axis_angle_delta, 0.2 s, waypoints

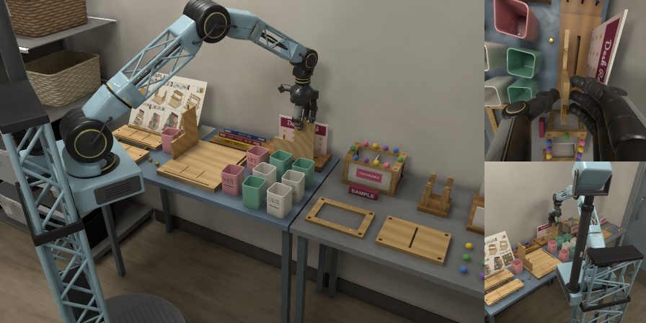R 900 21 204, 4 2 -100, 87 48 5, 18, tips 0 -23 175, 30 17 178, 0 19 178, -30 19 178. Base. Camera -137 -1249 1020, 43 74 -52, 85 -52 -3

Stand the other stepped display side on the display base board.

position: 0.0 0.0 -0.2; rotation: 0.11 -0.99 -0.05 0.1; gripper: 1.2; thumb: 0.0 0.2 0.0; index: 0.0 -0.5 0.0; middle: 0.0 -0.4 0.0; ring: 0.0 -0.4 0.0
base: 0.0 0.0 0.0
